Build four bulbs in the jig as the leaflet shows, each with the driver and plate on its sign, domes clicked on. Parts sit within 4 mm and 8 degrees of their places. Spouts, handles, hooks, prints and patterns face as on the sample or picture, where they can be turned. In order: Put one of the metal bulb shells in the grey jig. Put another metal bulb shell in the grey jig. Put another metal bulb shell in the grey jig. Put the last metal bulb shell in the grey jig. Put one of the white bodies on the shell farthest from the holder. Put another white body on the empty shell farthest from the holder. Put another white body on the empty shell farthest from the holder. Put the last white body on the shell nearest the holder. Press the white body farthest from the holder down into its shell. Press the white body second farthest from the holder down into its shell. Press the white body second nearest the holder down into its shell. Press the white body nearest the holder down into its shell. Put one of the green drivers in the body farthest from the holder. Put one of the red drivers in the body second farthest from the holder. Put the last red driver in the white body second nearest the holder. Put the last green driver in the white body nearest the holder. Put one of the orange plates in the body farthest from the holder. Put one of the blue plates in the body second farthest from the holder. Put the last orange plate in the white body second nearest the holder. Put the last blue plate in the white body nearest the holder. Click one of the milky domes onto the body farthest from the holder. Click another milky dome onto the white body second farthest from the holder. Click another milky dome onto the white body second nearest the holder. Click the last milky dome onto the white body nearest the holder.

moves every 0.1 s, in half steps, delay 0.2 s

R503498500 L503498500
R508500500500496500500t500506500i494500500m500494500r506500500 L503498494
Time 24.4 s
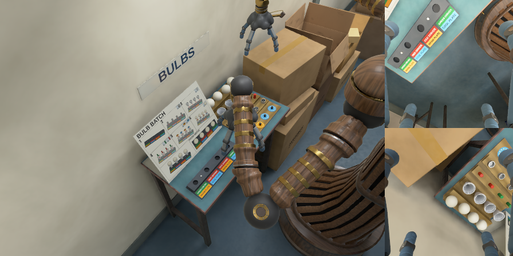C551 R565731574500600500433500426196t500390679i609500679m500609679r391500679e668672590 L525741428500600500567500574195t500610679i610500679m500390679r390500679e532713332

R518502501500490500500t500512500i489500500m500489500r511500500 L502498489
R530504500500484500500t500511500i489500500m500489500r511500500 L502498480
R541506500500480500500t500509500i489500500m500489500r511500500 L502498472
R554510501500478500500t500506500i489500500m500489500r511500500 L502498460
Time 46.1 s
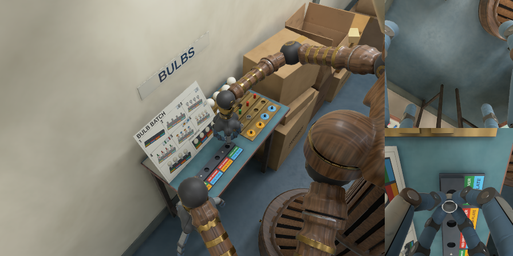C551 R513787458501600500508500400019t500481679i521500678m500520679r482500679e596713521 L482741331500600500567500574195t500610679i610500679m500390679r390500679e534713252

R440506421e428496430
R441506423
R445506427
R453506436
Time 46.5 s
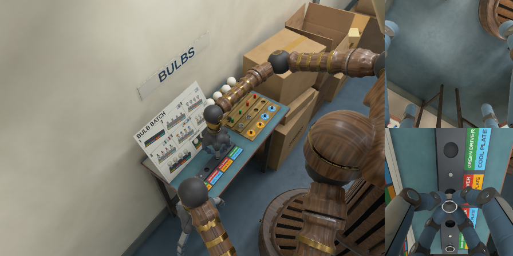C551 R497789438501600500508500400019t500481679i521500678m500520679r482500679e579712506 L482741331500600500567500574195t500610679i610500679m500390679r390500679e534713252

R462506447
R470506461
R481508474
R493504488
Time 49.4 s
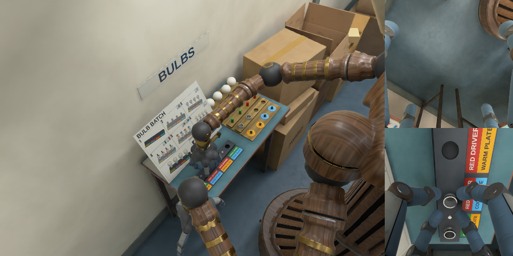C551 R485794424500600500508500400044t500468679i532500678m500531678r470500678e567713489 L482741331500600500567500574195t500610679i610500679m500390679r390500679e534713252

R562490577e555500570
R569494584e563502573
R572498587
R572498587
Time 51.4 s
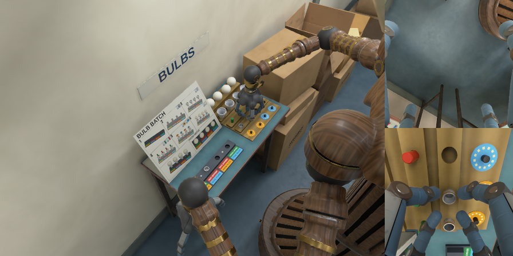C551 R546793501500600500508500400045t500468679i532500678m500532679r468500678e643711540 L482741331500600500567500574195t500610679i610500679m500390679r390500679e534713252

R503510500t500505500i496500500m500496500r504500500
R504522498
R503524500t500505500i496500500m500496500r504500500
R501520501t500505500i496500500m500495500r504500500
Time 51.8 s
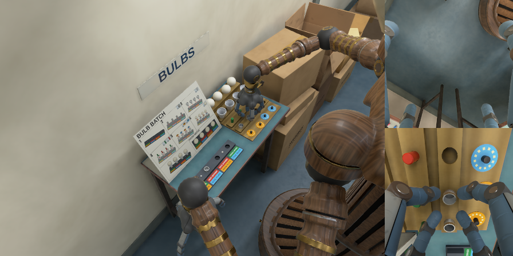C551 R546794501500600500508500400043t500469679i532500678m500532679r469500679e642711540 L482741331500600500567500574195t500610679i610500679m500390679r390500679e534713252

R501514499t500505500i496500500r504500500
R501508499t500505500i496500500m500495500r504500500
R503502500t500505500i496500500m500495500r505500500
Rt500505500i496500500m500495500r505500500
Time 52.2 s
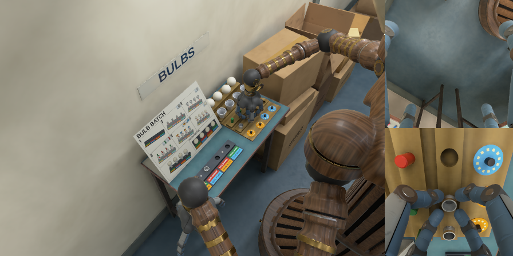C551 R546799501500600500508500400031t500476679i527500679m500526679r474500679e642714539 L482741331500600500567500574195t500610679i610500679m500390679r390500679e534713252

Rt500505500i495500500m500495500r505500500
Rt500500499i495500500m500499500r505500500
Rt500499499i495500500r505500500
Rt500505498i496500498m500494497r504500498
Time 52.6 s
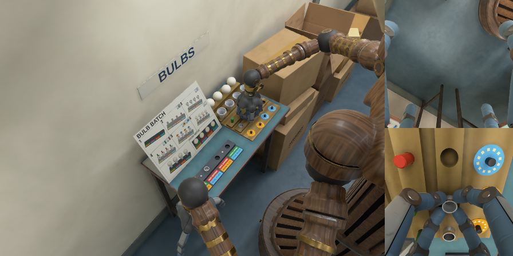C551 R546799501500600500508500400022t500480680i522500679m500522680r479500679e642714539 L482741331500600500567500574195t500610679i610500679m500390679r390500679e534713252

Rt500509496i491500494m500488494r509500494
Rt500513494i486500491m500483491r514500491
Ri486500492r515500492
R503500500t500511495
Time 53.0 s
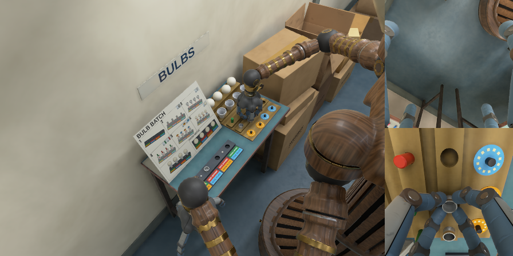C551 R546799501500600500508500400020t500481679i521500679m500521679r481500679e642714539 L482741331500600500567500574195t500610679i610500679m500390679r390500679e534713252

Rr514499492
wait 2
R503488500
R501476499
R500466494
R494462489
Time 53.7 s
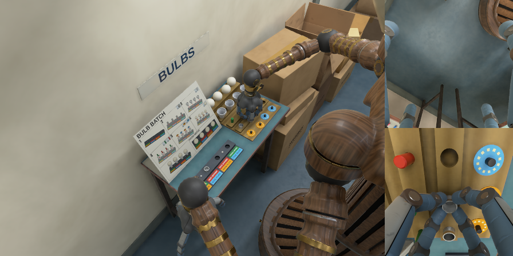C551 R546799501500600500508500400019t500482679i520500678m500521679r481500678e643714539 L482741331500600500567500574195t500610679i610500679m500390679r390500679e534713252

R481464474
R467472456
R454482438e426498485
R445490424e414502477
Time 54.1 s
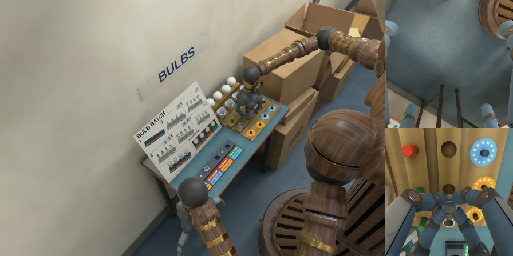C551 R544791498500600500508500400019t500482679i520500678m500521679r481500678e639711540 L482741331500600500567500574195t500610679i610500679m500390679r390500679e534713252

R441494417e408508469
R438498414e407510462
R438500414e409512456
R437502416e411508452
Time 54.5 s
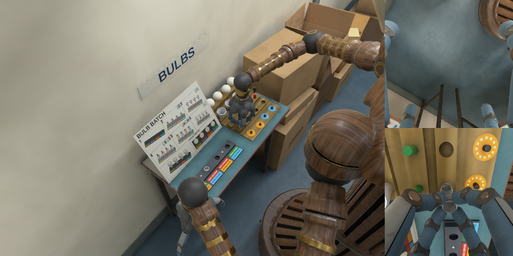C551 R532788482500600500508500400019t500482679i520500678m500521679r481500678e621712535 L482741331500600500567500574195t500610679i610500679m500390679r390500679e534713252

R438504414e412506448
R438504414e416506443
R439504416e419504440
R442504421
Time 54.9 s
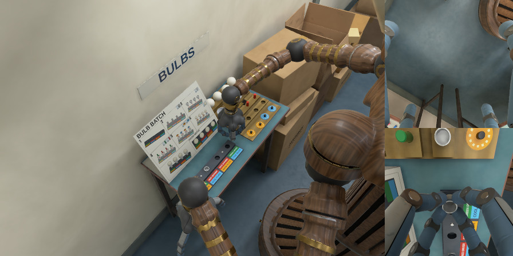C551 R519789466501600500508500400019t500482679i520500678m500521679r481500678e601713524 L482741331500600500567500574195t500610679i610500679m500390679r390500679e534713252

R450504431
R459506442
R470506458
R481508471
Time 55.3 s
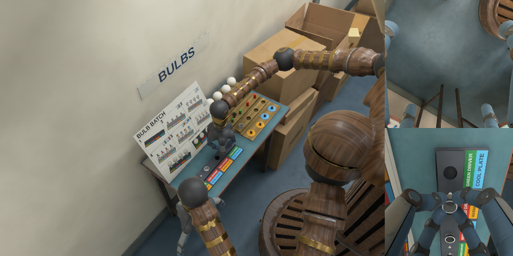C551 R504791445501600500508500400019t500482679i520500678m500521679r481500678e585714511 L482741331500600500567500574195t500610679i610500679m500390679r390500679e534713252

R491506486
hold
hold
hold
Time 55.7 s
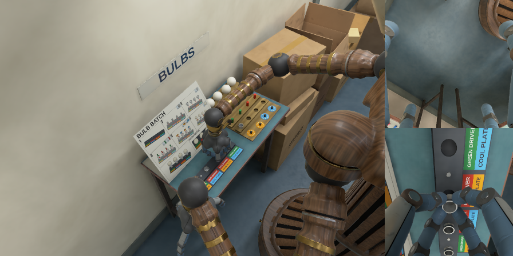C551 R499792438501600500508500400019t500482679i520500678m500521679r481500678e579715504 L482741331500600500567500574195t500610679i610500679m500390679r390500679e534713252

hold
hold
R503496500
hold
hold
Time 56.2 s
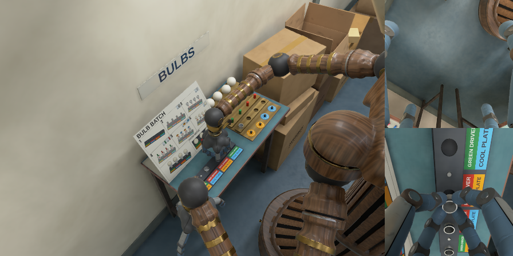C551 R499792439500600500508500400019t500482679i520500678m500521679r481500678e579715505 L482741331500600500567500574195t500610679i610500679m500390679r390500679e534713252

hold
R501506501
R503516503
R503520503e498502496
R501518501
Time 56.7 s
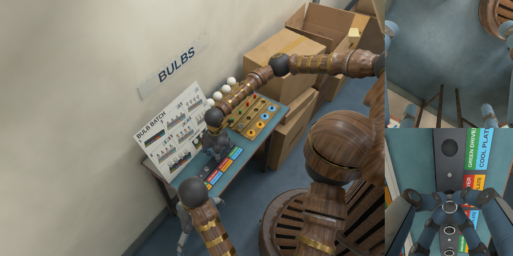C551 R498793439500600500508500400019t500482679i520500678m500521679r481500678e579715505 L482741331500600500567500574195t500610679i610500679m500390679r390500679e534713252

R503512500
R503510500
Rt500511494m500485493r513500493
hold
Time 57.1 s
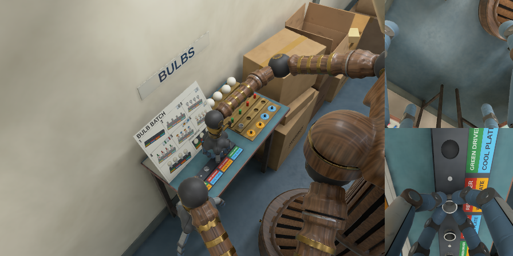C551 R499797439500600500508500400019t500482679i520500678m500520678r481500678e580716504 L482741331500600500567500574195t500610679i610500679m500390679r390500679e534713252

hold
R503500500t500508496i490500495m500489495r510500495
Rt500503499i496500498m500496498r504500498
R503500500t500499500i501500500m500500499r499500500
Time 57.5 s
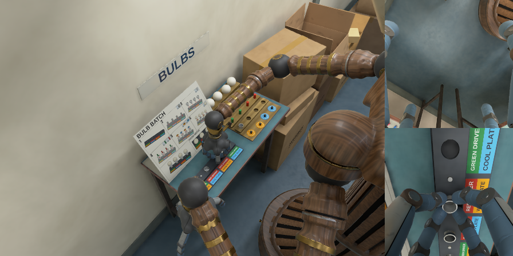C551 R498798439500600500508500400019t500482679i520500678m500521679r481501678e580717504 L482741331500600500567500574195t500610679i610500679m500390679r390500679e534713252

Rt500499500i501500500m500501500r499500500
Rt500498500i502500500m500502500r498500500
R503498500t500497500i502500500m500502500r498500500
R503488500t500492500i505500500m500506500r495500500
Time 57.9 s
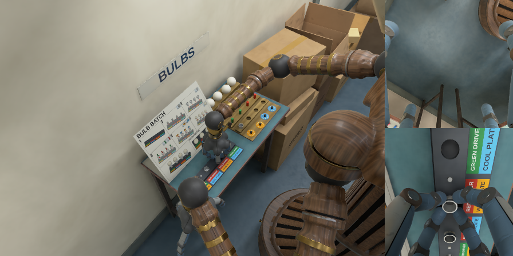C551 R499798439500600500508500400023t500480679i522500679m500523679r479501679e580717504 L482741331500600500567500574195t500610679i610500679m500390679r390500679e534713252

R504478504t500487500i511500500m500511500r489500500
R512472514t500490500i509500500m500508500
R522474526i505500500
R535480544
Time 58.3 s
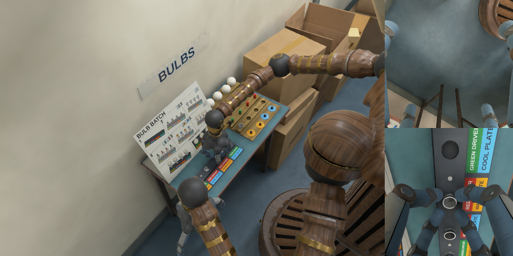C551 R499795440500600500508500400040t500470679i529500679m500530679r473501679e580716505 L482741331500600500567500574195t500610679i610500679m500390679r390500679e534713252

R546486559r499499500e545494548
R556490572e558494555
R563494581e570498557
R565498586e577498556
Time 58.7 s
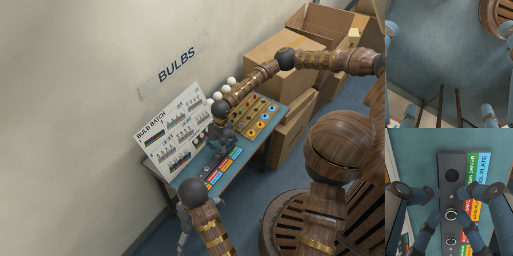C551 R507791450499600500508500400046t500467679i532500679m500532679r468500679e588715513 L482741331500600500567500574195t500610679i610500679m500390679r390500679e534713252

R566500587e578498551
R563500584e578496546
R562500580e575494540
R555502570e566494532
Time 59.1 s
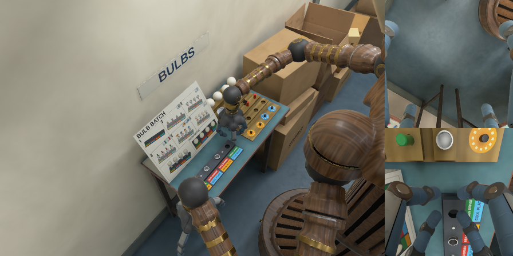C551 R521791469499600500508500400046t500467679i532500679m500532679r468500679e606714526 L482741331500600500567500574195t500610679i610500679m500390679r390500679e534713252

R544504558e555496524
R534508543e539498514
R524508530
R513504515
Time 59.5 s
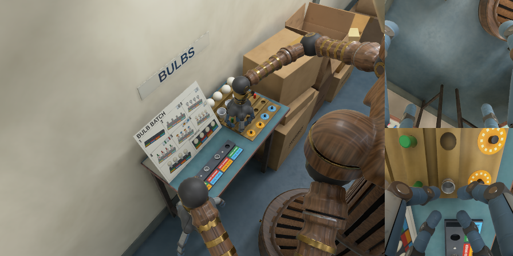C551 R532792484499600500508500400046t500467679i532500679m500532679r468500679e622713534 L482741331500600500567500574195t500610679i610500679m500390679r390500679e534713252

hold
R503500500
hold
R503500500t500504499i498500500m500496499r502500500
R504510501t500506499i496500500m500494499r505500500
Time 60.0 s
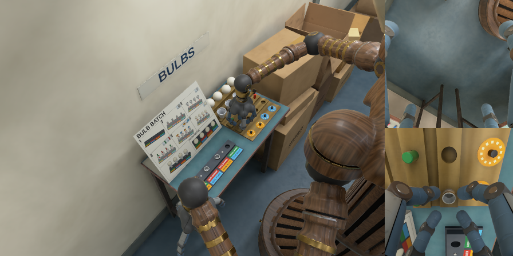C551 R534793487500600500508500400046t500467679i532500679m500532679r468500679e626713536 L482741331500600500567500574195t500610679i610500679m500390679r390500679e534713252

R504522501t500506500i496500500m500494500
R501526501t500504500i495500500m500496500r505500500
R501520501t500504500i495500500m500496500r505500500
R503512500t500505500i495500500m500495500r505500500
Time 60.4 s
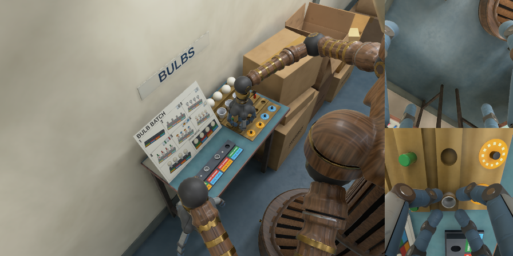C551 R534797487500600500508500400035t500473679i529500679m500527679r472500679e626715535 L482741331500600500567500574195t500610679i610500679m500390679r390500679e534713252

R503506500i495500500m500495500r505500500
R503502500t500504500i495500500m500495500r505500500
Rt500505500i495500500m500495500r505500500
R503500500t500505500i495500500m500498500r505500500
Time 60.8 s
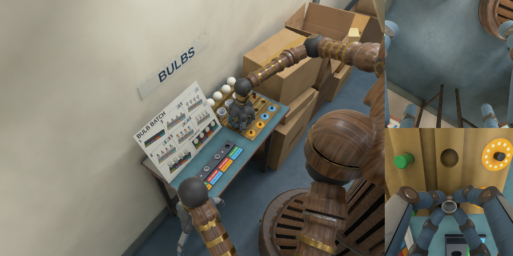C551 R534799487500600500508500400025t500478679i523500679m500522679r477500679e626716534 L482741331500600500567500574195t500610679i610500679m500390679r390500679e534713252

Rt500501499i497500498m500497498r503500498
Rt500505496i492500495m500491495r508500495
Rt500508494i487500492m500485492r513500492
Rt500510495i485500492m500484492r515500492
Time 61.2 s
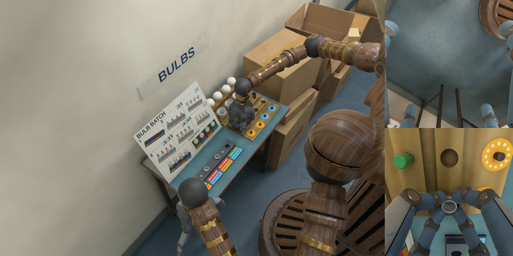C551 R534799487500600500508500400022t500480679i521500679m500521679r480500679e626716534 L482741331500600500567500574195t500610679i610500679m500390679r390500679e534713252

Rm500485492
R503492500i486500493
R503480500
R501470499t500509495
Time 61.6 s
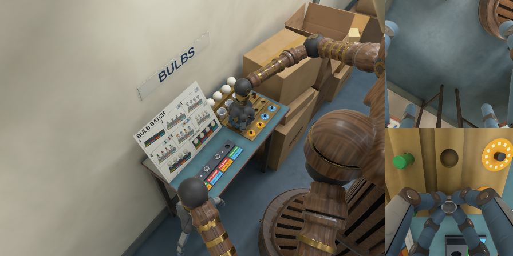C551 R534799487500600500508500400020t500481678i520500678m500520678r481500678e626716534 L482741331500600500567500574195t500610679i610500679m500390679r390500679e534713252

R497464494
R491466483
R482474469
R472480454e449492485
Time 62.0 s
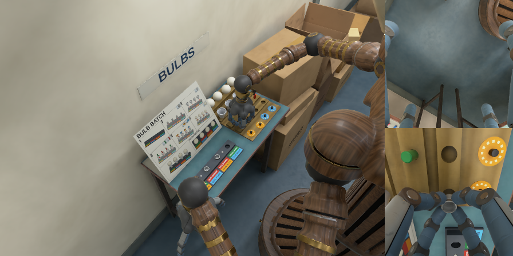C551 R533793486500600500508500400020t500481678i520500678m500520678r481500678e626714535 L482741331500600500567500574195t500610679i610500679m500390679r390500679e534713252

R461486439e434494477
R454490426e424502467
R449494420e419506457
R452500422e426506456
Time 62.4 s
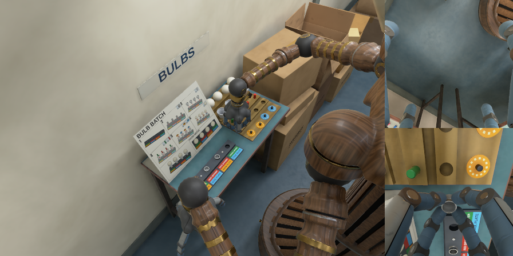C551 R526789475500600500508500400020t500481678i520500678m500520678r481500678e615713532 L482741331500600500567500574195t500610679i610500679m500390679r390500679e534713252

R458504433
R470510450
R481514468
R491514483
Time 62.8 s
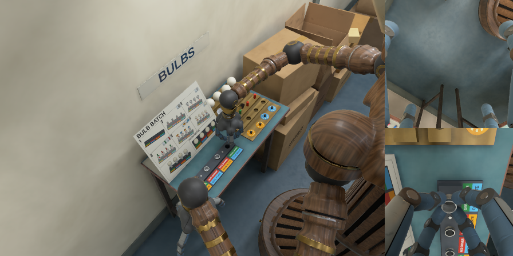C551 R515790459501600500508500400020t500481678i520500678m500520678r481500678e599714523 L482741331500600500567500574195t500610679i610500679m500390679r390500679e534713252

R498506493
hold
hold
hold
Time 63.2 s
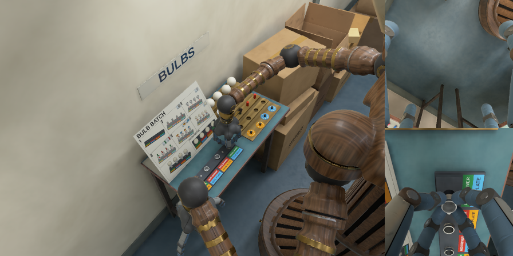C551 R513792455500600500508500400020t500481678i520500678m500520678r481500678e595716519 L482741331500600500567500574195t500610679i610500679m500390679r390500679e534713252

R501508501
R503516503
R504520501
R503518500
R501514499
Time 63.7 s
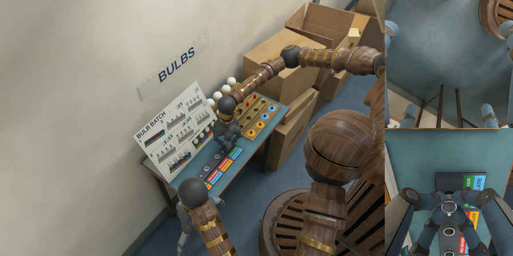C551 R513794455500600500508500400020t500481678i520500678m500520678r481500678e596717519 L482741331500600500567500574195t500610679i610500679m500390679r390500679e534713252

R501510501
hold
R503500500
hold
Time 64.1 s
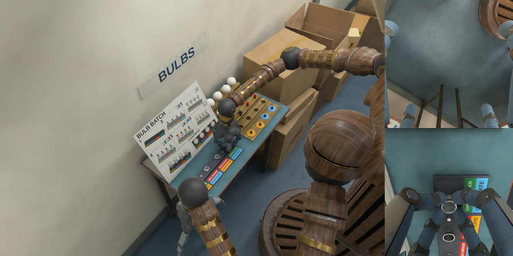C551 R513798455500600500508500400020t500481678i520500678m500520678r481500678e596718518 L482741331500600500567500574195t500610679i610500679m500390679r390500679e534713252

hold
R503500500t500505498i493500497m500493497r507500497
Rt500501500i499500500m500499500r501500500
R503500500t500499500i501500500m500501500r499500500
Rt500498499i502500499m500502499r499500499
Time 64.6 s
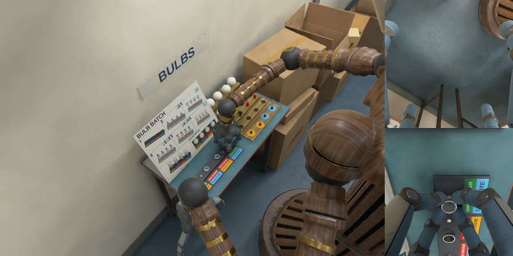C551 R513798455500600500508500400020t500480679i520500679m500520679r480500679e596718518 L482741331500600500567500574195t500610679i610500679m500390679r390500679e534713252

Rt500498499i502500499m500502499r498500499
R501498501t500497500i503500500m500503500r497500500
R501488501t500492500i508500500m500508500r491500500
R504478504t500487500i513500500m500513500r486500500
R509472517t500483500i517500500m500517500r483500500
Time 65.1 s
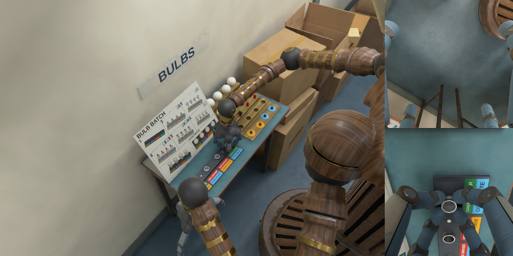C551 R513798455500600500508500400026t500477678i523500678m500523678r478500678e596719518 L482741331500600500567500574195t500610679i610500679m500390679r390500679e534713252

R514472532t500483501i518500501m500518501r482500501e513480521
R520474549e526478530
R526478566
R531482581t500498500
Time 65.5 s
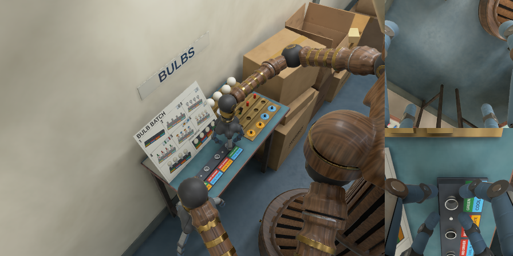C551 R514793459500600500508500400060t500459679i539500678m500539678r461500678e598716521 L482741331500600500567500574195t500610679i610500679m500390679r390500679e534713252

R533482591
R534486595e558480538
R536488597
R536488597
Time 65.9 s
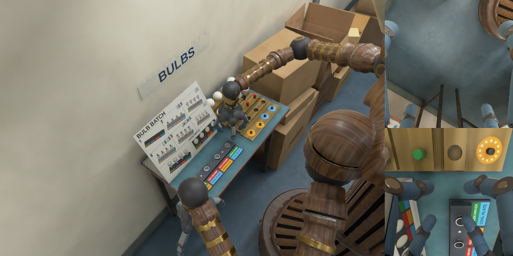C551 R520789476500600500508500400073t500454679i546500679m500546679r454500679e610713530 L482741331500600500567500574195t500610679i610500679m500390679r390500679e534713252

R536488597
R536488597
R536490597e550478522
R536490597e549476521
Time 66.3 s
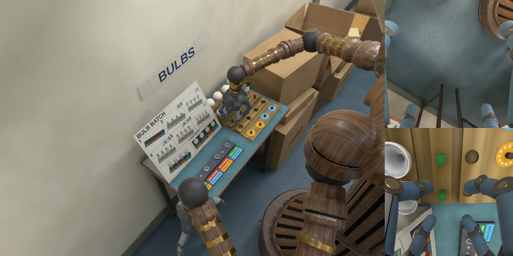C551 R527786498500600500508500400073t500454679i547500679m500546679r454500679e625709537 L482741331500600500567500574195t500610679i610500679m500390679r390500679e534713252

R537488595e547480517
R537490595e546484513
R536490597e541484511
R534492592e536488509
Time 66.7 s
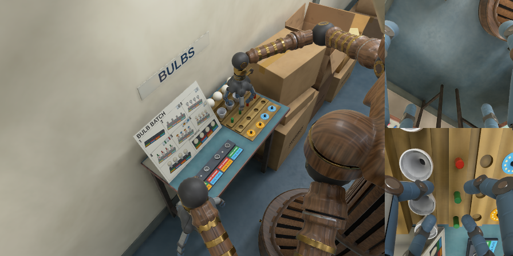C551 R535784519500600500508500400073t500454679i547500679m500546679r454500679e637705542 L482741331500600500567500574195t500610679i610500679m500390679r390500679e534713252

R532496588e531488508
R529500577
R523502563
R517506546
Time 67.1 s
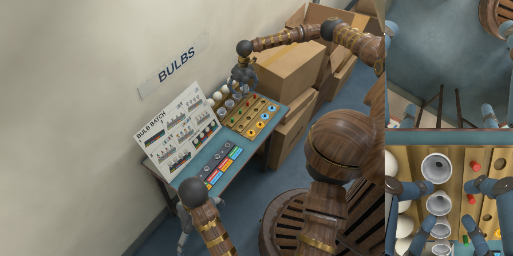C551 R542783540500600499508500400073t500453679i547500679m500546679r454500679e646701544 L482741331500600500567500574195t500610679i610500679m500390679r390500679e534713252

R514510529
R509508514
hold
hold
